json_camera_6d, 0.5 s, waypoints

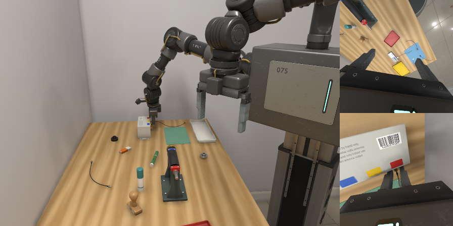R -96 47 1508, -2 76 65, -7 -65 76, 19. L 126 18 648, 0 93 36, 71 25 -66, 110. Base. Camera 635, 0 -93 -36
{"right": {"position": [-0.096, 0.047, 1.508], "rotation": [-0.997, 0.033, -0.064, -0.071, -0.647, 0.759], "gripper": 0.019}, "left": {"position": [0.126, 0.018, 0.648], "rotation": [0.708, -0.254, 0.659, 0.707, 0.253, -0.661], "gripper": 0.110}, "base": [0.000, 0.000, 0.000]}

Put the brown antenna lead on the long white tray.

{"right": {"position": [-0.097, 0.044, 1.512], "rotation": [-0.997, 0.031, -0.074, -0.075, -0.018, 0.997], "gripper": 0.013}, "left": {"position": [0.126, 0.018, 0.648], "rotation": [0.708, -0.254, 0.659, 0.707, 0.252, -0.661], "gripper": 0.110}, "base": [0.000, 0.000, 0.000]}
